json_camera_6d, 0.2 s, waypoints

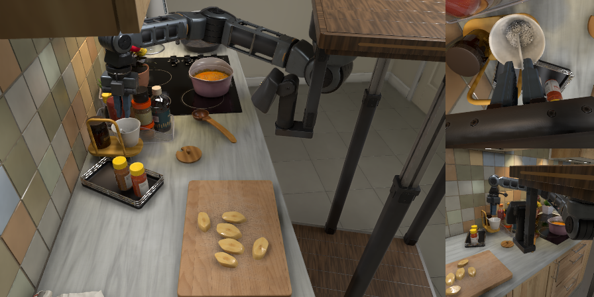R -302 -110 1000, -8 82 57, 100 5 7, 13. Camera 1604, 0 -79 -62
{"arm": {"position": [-0.302, -0.110, 1.000], "rotation": [-0.027, -0.575, 0.818, 0.996, 0.052, 0.069], "gripper": 0.013}}

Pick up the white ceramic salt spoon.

{"arm": {"position": [-0.302, -0.093, 1.011], "rotation": [-0.027, -0.574, 0.819, 0.996, 0.052, 0.070], "gripper": 0.013}}
